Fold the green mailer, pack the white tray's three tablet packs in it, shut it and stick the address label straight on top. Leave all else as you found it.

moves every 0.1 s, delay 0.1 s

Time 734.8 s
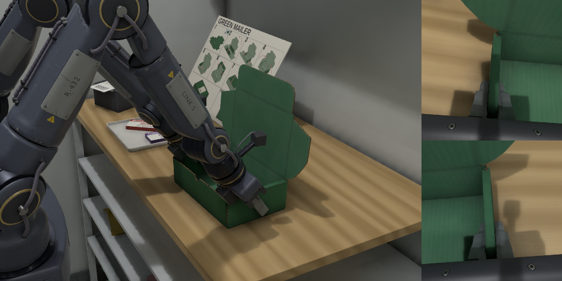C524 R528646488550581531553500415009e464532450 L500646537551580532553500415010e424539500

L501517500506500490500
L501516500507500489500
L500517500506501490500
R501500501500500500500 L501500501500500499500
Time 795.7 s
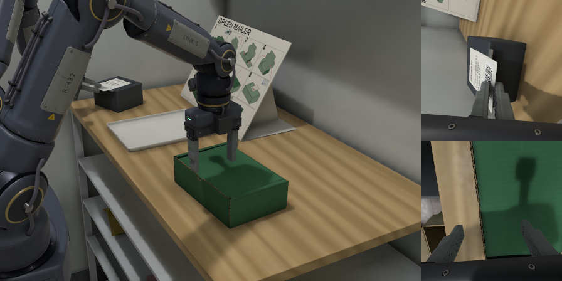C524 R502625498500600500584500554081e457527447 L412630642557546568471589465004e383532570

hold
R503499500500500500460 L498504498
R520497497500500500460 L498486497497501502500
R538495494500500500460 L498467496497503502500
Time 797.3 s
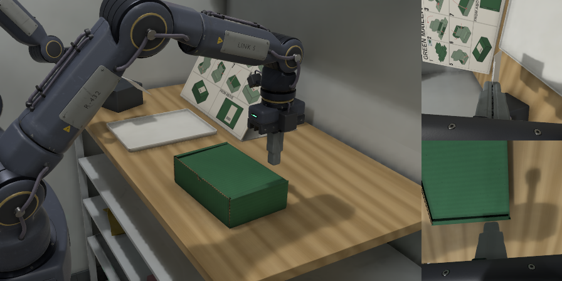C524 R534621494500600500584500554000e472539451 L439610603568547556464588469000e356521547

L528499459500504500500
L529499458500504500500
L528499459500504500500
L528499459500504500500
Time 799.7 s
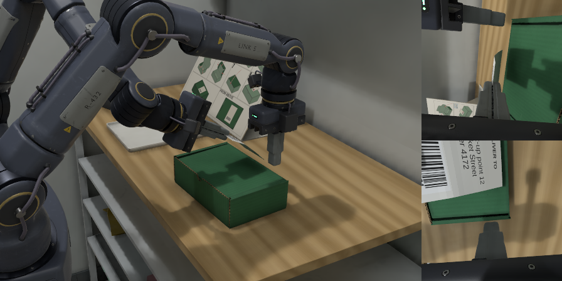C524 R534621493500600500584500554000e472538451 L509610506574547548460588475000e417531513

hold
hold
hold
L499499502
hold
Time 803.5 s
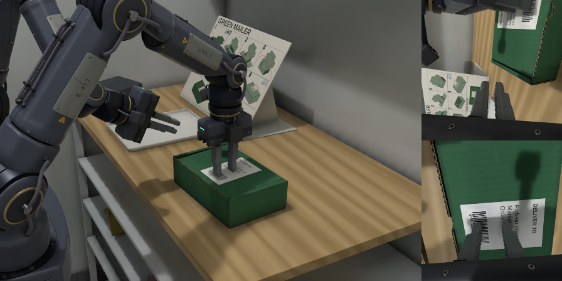C524 R508633506501600501584499554028e463533456 L481614525574547548460588475009e402522524

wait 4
L500499499
hold
L499500499
hold
hold
R498484497499500501511 L496488508500500500540
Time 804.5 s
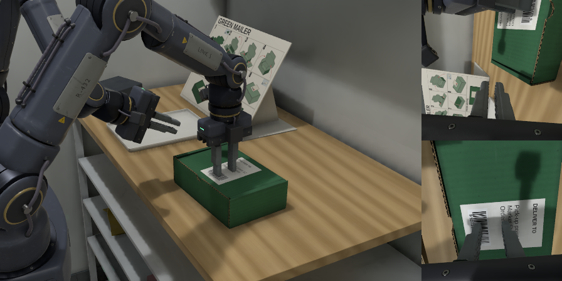C524 R508633506501600501584499554028e463533456 L481614525574547548460588475009e402522524

R498464493499500501521 L492477516500500500540
R497459481 L489473518500500500540
R497468465500500500532 L491475517500500500540
R499476457 L495486510500499500540
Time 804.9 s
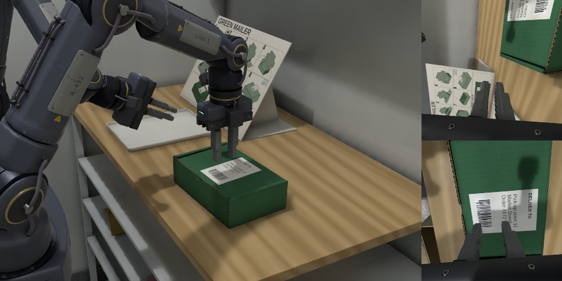C524 R508620499500600500584500554036e457527445 L478605531574547547460588475016e389519532

R499480455 L498495503501499500537
R498481453
R497480454 L499499499500500499500
R497480455 L499500500
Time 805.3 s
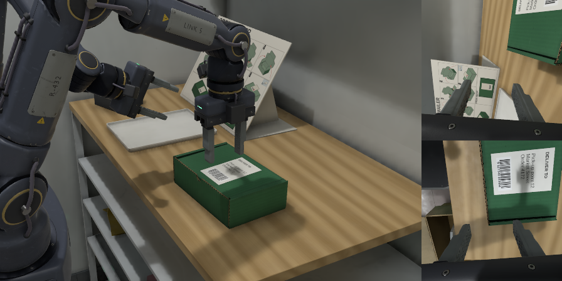C524 R507611479500600500584499554060e450523430 L478603533574547548460588475060e388519533

R497482458
R498489474
R499496491
hold
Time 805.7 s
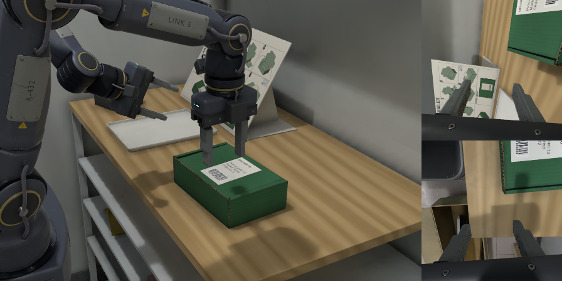C524 R507605465500600501584499554060e445522423 L478603533574547548461588475060e388519533

hold
hold
hold
hold
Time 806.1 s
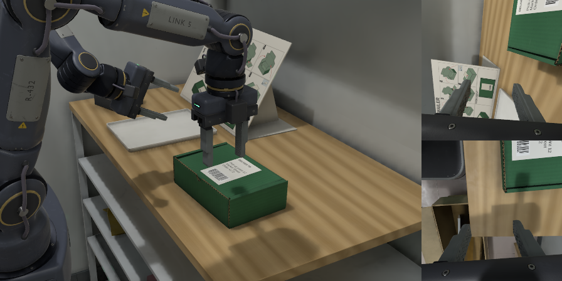C524 R507605465500600500584500554060e446522423 L478603533574547548461588475060e388519533

hold
hold
hold
hold
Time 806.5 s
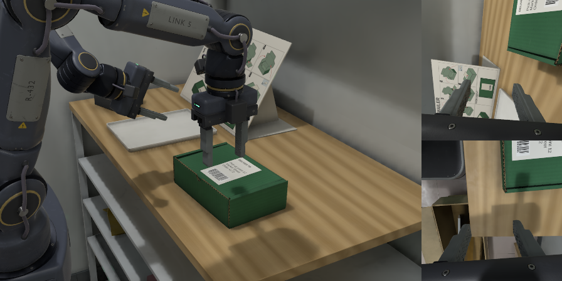C524 R507605465500600500584500554060e446522423 L478603533574547548461588475060e388519533

hold
hold
hold
hold
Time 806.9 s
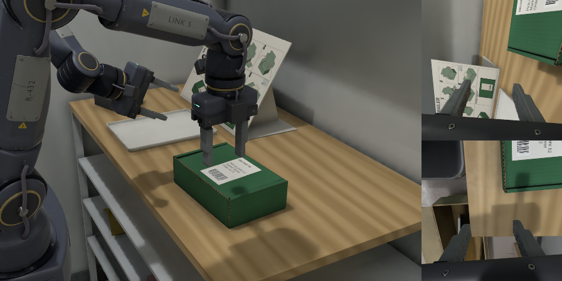C524 R507605465500600500584500554060e446522423 L478603533574547548461588475060e388519533

done
